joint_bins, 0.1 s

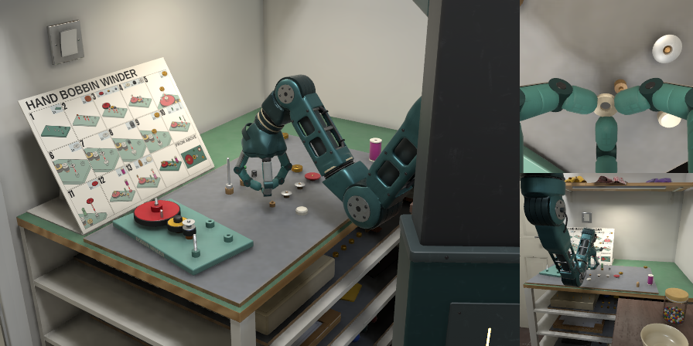R joints -49 24 116 13 -101 166, 344 341 44, 0 -1 -100, -34 -94 1, 17, tips 0 -17 136, 14 8 135, -14 8 135. Torso joints 613. Base. Camera -954 266 664, 91 6 -40, 6 -100 -2

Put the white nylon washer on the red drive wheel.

123 136 116 132 130 121 3 128 128 128 128 128 128 128 128 128 128 128 128 128
